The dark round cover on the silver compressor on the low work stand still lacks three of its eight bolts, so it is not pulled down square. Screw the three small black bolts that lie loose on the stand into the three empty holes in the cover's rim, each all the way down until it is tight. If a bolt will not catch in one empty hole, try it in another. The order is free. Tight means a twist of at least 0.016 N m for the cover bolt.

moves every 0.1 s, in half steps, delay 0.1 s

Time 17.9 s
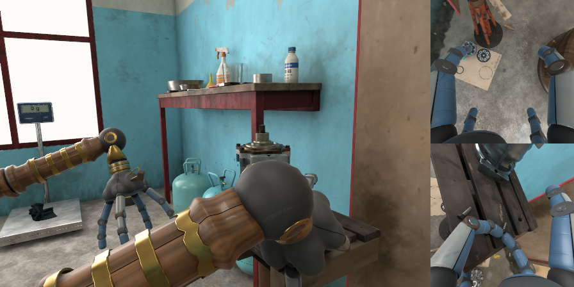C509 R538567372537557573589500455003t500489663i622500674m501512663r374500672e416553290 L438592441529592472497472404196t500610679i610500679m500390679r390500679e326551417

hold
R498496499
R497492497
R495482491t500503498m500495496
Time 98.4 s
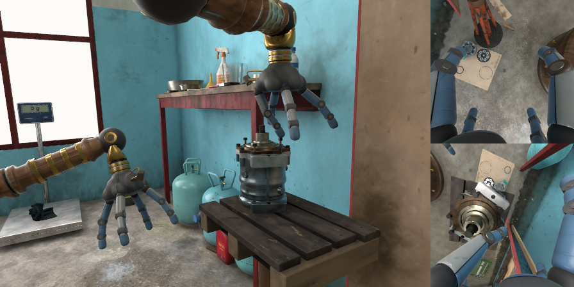C509 R541522435502600503599498490118t500503677i641500660m500640660r360500661e484461345 L438592441529591472497472404196t500610679i610500679m500390679r390500679e326551417

R498502496503598503500
R495502496503596503500
R495502496503596503500e496504505
R497502497503598503500
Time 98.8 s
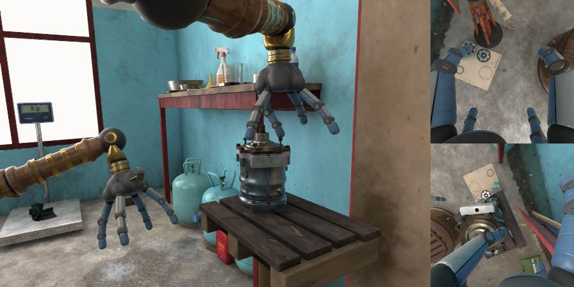C509 R541523435503600503567501426118t500503677i641500660m500640660r360500661e484462345 L438592441529591472497472404196t500610679i610500679m500390679r390500679e326552417

R498502496503586503500
R497502497503546503500
R497502497502514501500
hold
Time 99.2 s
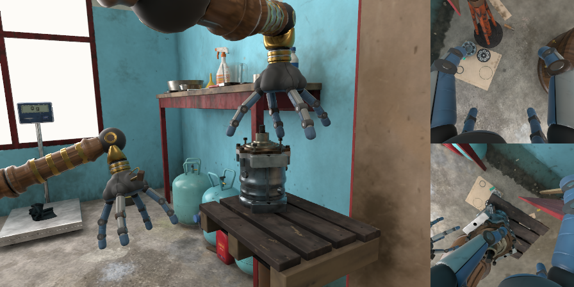C509 R541523435503600504524503403118t500503677i641500660m500640660r360500661e483463344 L438592441529591472497472404196t500610679i610500679m500390679r390500679e326551417

hold
R498496496
R498490496500492500500
R500488497498460499500e499480504
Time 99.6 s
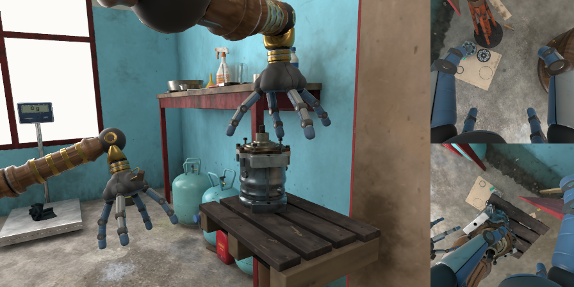C509 R541522435503600504524503403119t500502678i641500660m500640660r360500661e483463344 L438592441529591472497472404196t500610679i610500679m500390679r390500679e326551417

R498492499497424497500e499478504
R498496496498406496500e502484504
R498498496497404497500
R498498496497406497500
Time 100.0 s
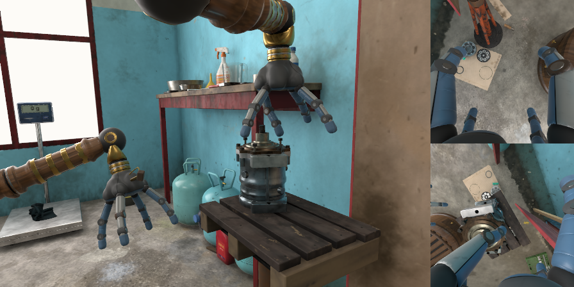C509 R541521435503600503574500432121t500500678i641500660m500640660r360500661e484461344 L438592441529591472497472404196t500610679i610500679m500390679r390500679e326552417

R497500497498406499500
R498498499500404497500
R500498497498404496500
R498498496497406497500
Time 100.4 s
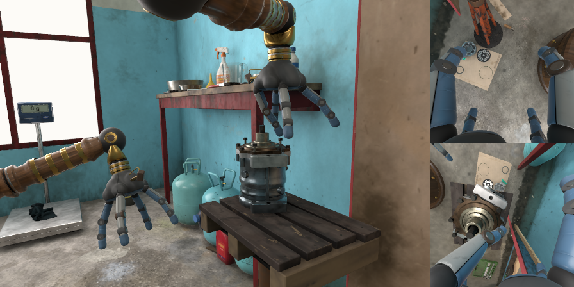C509 R541521435502600503600498499121t500500678i641500660m500640660r360500661e484460344 L438592441529591472497472404196t500610679i610500679m500390679r390500679e326551417

R497496497497406497500e498482509
R497498497498406496500
R501496496498406496500
R498498496497406497500
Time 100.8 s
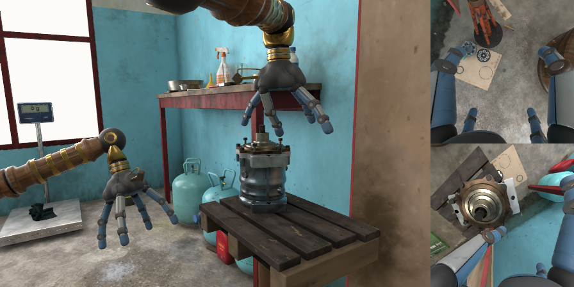C509 R541521435503600503575496566121t500500678i641500660m500640660r360500661e485458343 L438592441529591472497472404196t500610679i610500679m500390679r390500679e326552417

R497498497497404497500
R498498496497404497500
R500498497497406497500
R500498497498406496500e498492509
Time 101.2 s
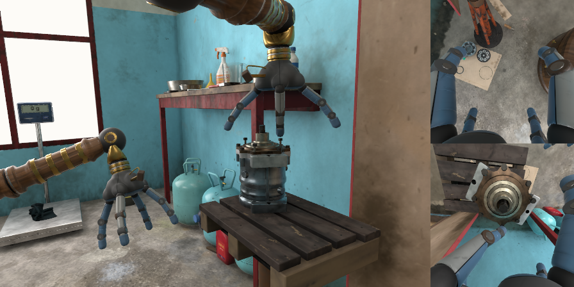C509 R541521435502600503511497599121t500500678i641500660m500640660r360500661e485457344 L438592441529591472497472404196t500610679i610500679m500390679r390500679e326551417

R498498496498406496500
R498496496498406496500
R497498497497406497500
R498498499497404497500e494490508
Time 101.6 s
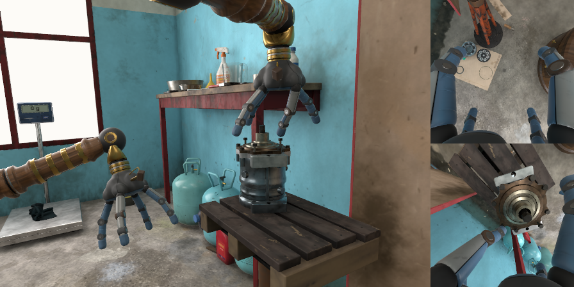C509 R541521435503600503442500582121t500500678i641500660m500640660r360500661e486457343 L438592441529591472497472404196t500610679i610500679m500390679r390500679e326552417

R498496499498404496500
R500496494498406496500
R498498496497406497500
R497500497497406497500
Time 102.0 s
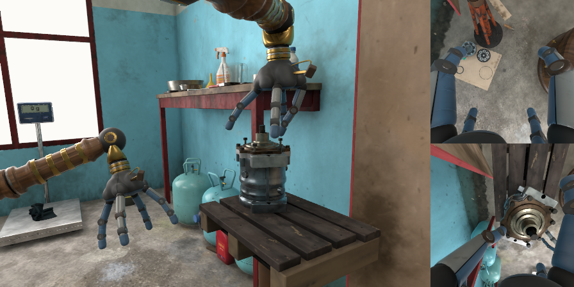C509 R541521435503600503402503522121t500500678i641500660m500640660r360500661e486456342 L438592441529591472497472404196t500610679i610500679m500390679r390500679e326552417

R497498497498406496500e500490503
R498504496500430497500
R500508497500470500500
R500512497502520501500
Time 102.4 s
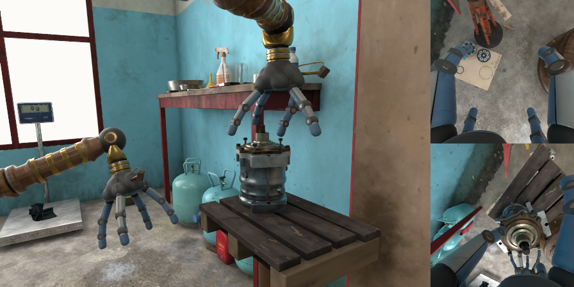C509 R541522435503600503407504464121t500500678i641500660m500640660r360500661e487454342 L438592441529591472497472404196t500610679i610500679m500390679r390500679e326551417

R498504499502566501500e494502508
R497504497503592503500 Le503504503
R497504497503598503500
R497504497505598504500
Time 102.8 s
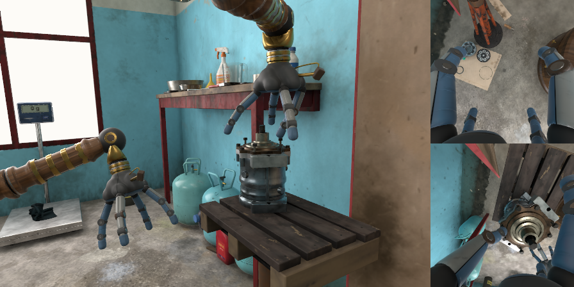C509 R541522435504600503400504503119t500502677i641500660m500640660r360500661e487455342 L438592440529591472497472404196t500610679i610500679m500390679r390500679e326552417

R497504497503598505500
R498504496502598504500
R497504497502596504500
R497504497503596503500
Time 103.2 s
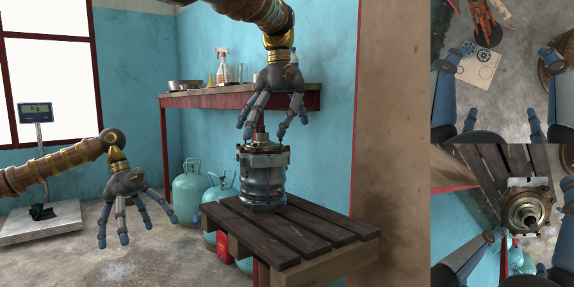C509 R541522435503600502435500576119t500502677i641500660m500640660r360500661e486456343 L438592441529591472497472404196t500610679i610500679m500390679r390500679e326552417

R497504497503598503500e493504505
R498504496503598503500
R498504496503596503500
R498504496503596503500
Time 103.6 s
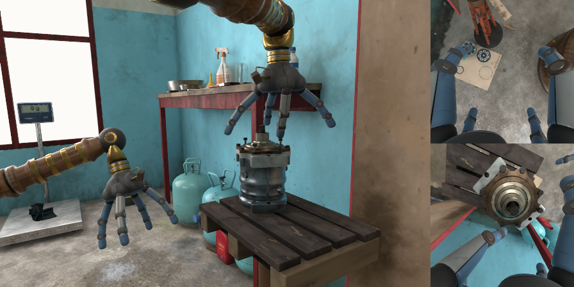C509 R541523435503600502502497600118t500502677i641500660m500640660r360500661e485456343 L438592441529591472497472404196t500610679i610500679m500390679r390500679e326551417

R498504496503598505500e494498510
R498504496503598505500
R500502497503596503500
R498502496503596503500
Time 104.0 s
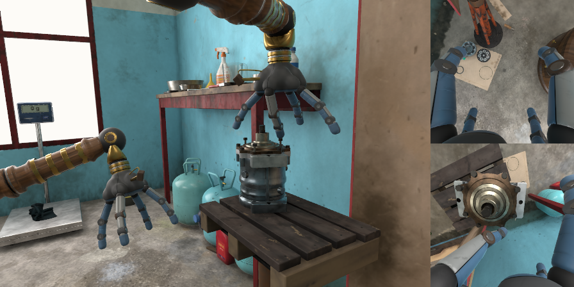C509 R541523435502600503569496573118t500503677i641500660m500640660r360500661e485457344 L438592441529591472497472404196t500610679i610500679m500390679r390500679e326551417

R498504496503598503500
R498504496503598503500
R498502496502598504500e492500506
R498502496502598504500
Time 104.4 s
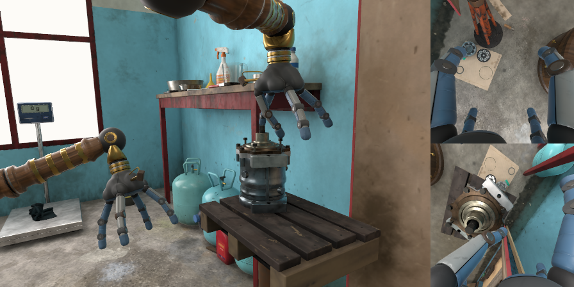C509 R541523435503600503600497508117t500504677i641500660m500640660r360500661e485459344 L438592441529591472497472404196t500610679i610500679m500390679r390500679e326551417

R498502496503596503500
R498502496505596504500
R498502496505598504500
R498504496503598503500e498502506
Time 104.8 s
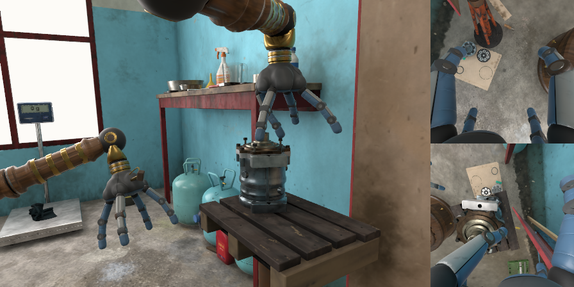C509 R541523435502600503585500447118t500503677i641500660m500640660r360500661e485460344 L438592440529591472497472404196t500610679i610500679m500390679r390500679e326552417

R497504497503596503500
R498502496503584503500
R498502496502548501500
R497502497500516500500
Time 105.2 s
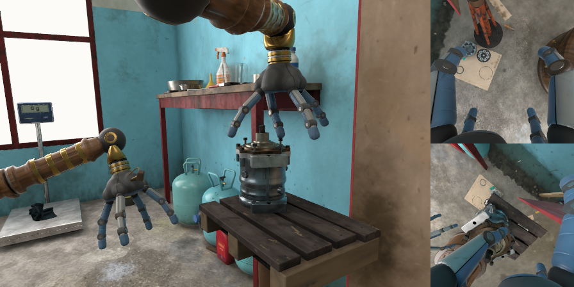C509 R541523435503600504527503404117t500503677i641500660m500640660r360500661e485461343 L438592441529591472497472404196t500610679i610500679m500390679r390500679e326552417

hold
hold
hold
R498496496
R498490496500494500500
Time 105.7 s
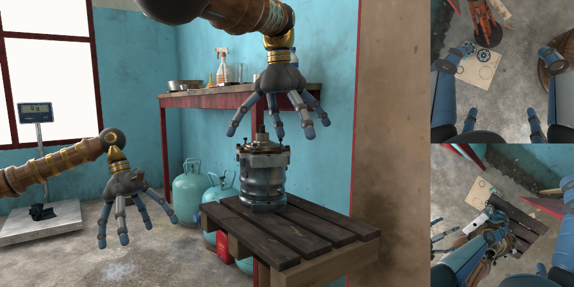C509 R541523435503600504525503403117t500503677i641500660m500640660r360500661e485461344 L438592441529591472497472404196t500610679i610500679m500390679r390500679e326552417

R497490497500460500500e500482506
R497492497498424499500e499480507
R501496496497410497500e494486508
R500498497497408497500
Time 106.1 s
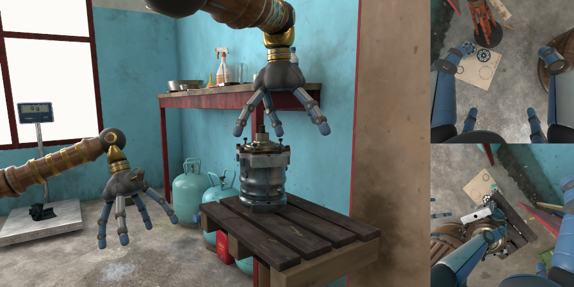C509 R541522435502600503560501420121t500500678i641500660m500640660r360500661e485459343 L438592441529591472497472404196t500610679i610500679m500390679r390500679e326552417

R497496497498408496500
R497498497498408496500
R500500494497408497500
R500498497497408497500e494486510
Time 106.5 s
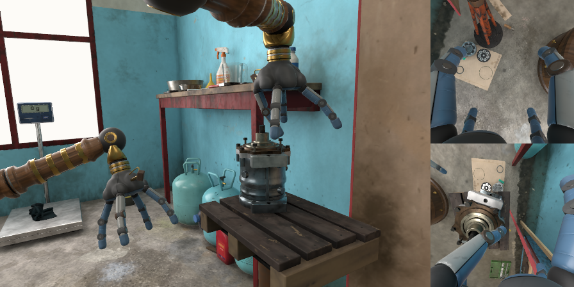C509 R541522435503600503598498478121t500500678i641500660m500640660r360500661e485459343 L438592441529591472497472404196t500610679i610500679m500390679r390500679e326552417

R497496497498408499500
R498496496497406497500
R500498497497404497500
R498498499498406496500
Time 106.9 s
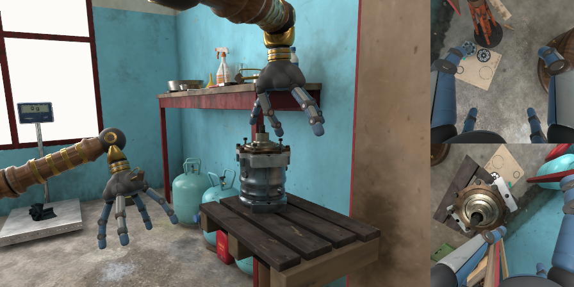C509 R541521435502600503587497548121t500500678i641500660m500640660r360500661e485457343 L438592441529591472497472404196t500610679i610500679m500390679r390500679e326552417

R497498497498406496500e499492504
R498498496497406497500
R500496497497406497500
R497498497497404497500
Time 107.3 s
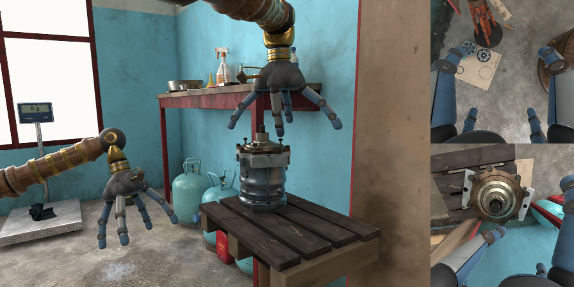C509 R541521435503600502533497594121t500500678i641500660m500640660r360500661e486455343 L438592441529591472497472404196t500610679i610500679m500390679r390500679e326552417

R498500496497404497500
R498498496498406496500e500494503
R497498497498406496500
R498498496498406496500
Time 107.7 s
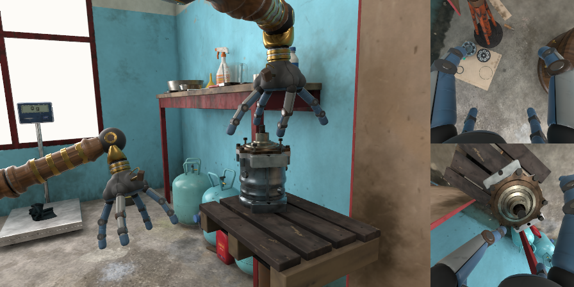C509 R541521435503600502461499592121t500500678i641500660m500640660r360500661e486455343 L438592441529591472497472404196t500610679i610500679m500390679r390500679e326551417

R497498497497406497500
R500498497497406497500
R498498499497404497500e495492506
R497498497498404496500 Le503502503
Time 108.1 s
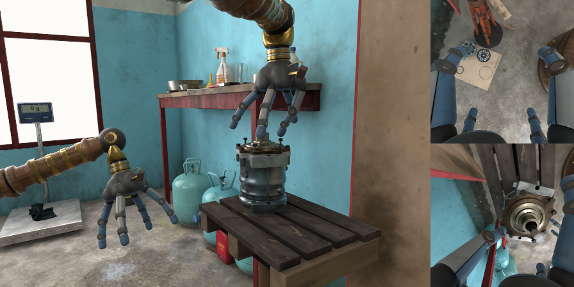C509 R541522435503600503410502543121t500500678i641500660m500640660r360500661e486455343 L438592441529591472497472404196t500610679i610500679m500390679r390500679e326551417

R498496496498406496500
R498496496498406499500
R500504497498424499500
R500508497500462497500
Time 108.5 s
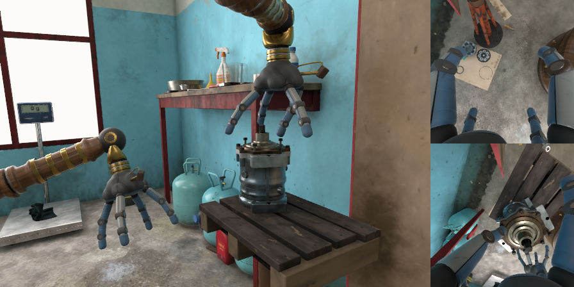C509 R541522435503600503404504473121t500500678i641500660m500640660r360500661e487453342 L438592441529591472497472404196t500610679i610500679m500390679r390500679e326552417

R498510496500510500500
R498506496502558501500
R498506496503588503500
R498506496503596503500
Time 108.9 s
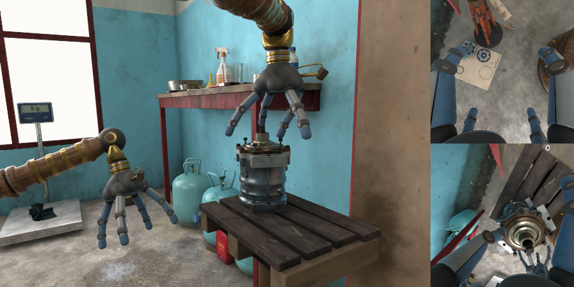C509 R541523435504600503401504490119t500501678i641500660m500640660r360500661e487454342 L438592441529591472497472404196t500610679i610500679m500390679r390500679e326552417

R498504496502598504500e488502514
R498504496503598505500
R498504496503598503500
R498504496503598503500
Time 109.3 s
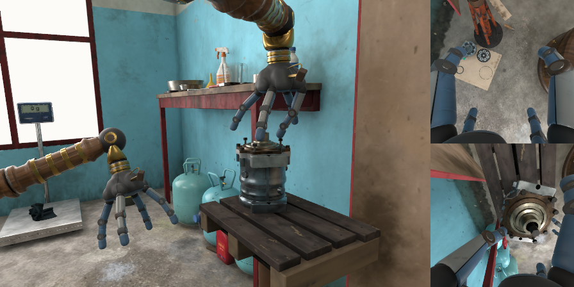C509 R541523435503600503415501552118t500502677i641500660m500640660r360500661e486455343 L438592441529591472497472404196t500610679i610500679m500390679r390500679e326551417

R497504497502596504500
R497504497502596504500
R496504499503598503500
R497504497503598503500
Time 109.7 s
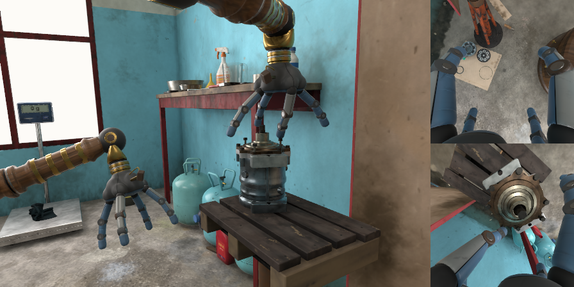C509 R541523435503600502480498598118t500502677i641500660m500640660r360500661e485456344 L438592441529591472497472404196t500610679i610500679m500390679r390500679e326551417

R498504496503596503500
R498504496503596503500
R498504496505598504500
R498504496505598504500
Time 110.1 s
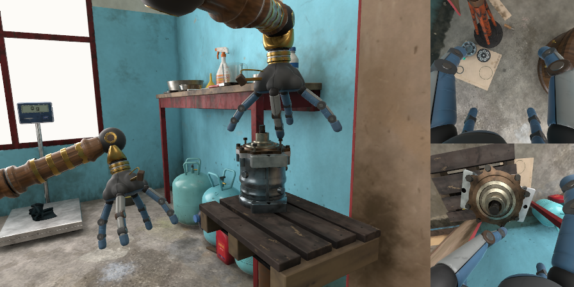C509 R541523435503600502543497590118t500502677i641500660m500640660r360500661e485458344 L438592441529591472497472404196t500610679i610500679m500390679r390500679e326551417

R498504496502598504500e491500511
R498504496502596504500
R498502496503596503500
R498502496503598503500
